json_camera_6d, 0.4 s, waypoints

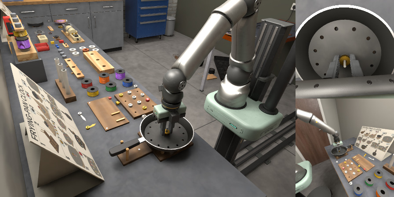R 72 125 793, -6 82 57, 91 -18 37, 23. Camera 600, 6 -82 -57
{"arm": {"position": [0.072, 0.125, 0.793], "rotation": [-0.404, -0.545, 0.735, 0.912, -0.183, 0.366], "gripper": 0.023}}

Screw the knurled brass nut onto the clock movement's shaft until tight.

{"arm": {"position": [0.073, 0.125, 0.793], "rotation": [0.434, -0.492, 0.755, 0.898, 0.297, -0.323], "gripper": 0.000}}
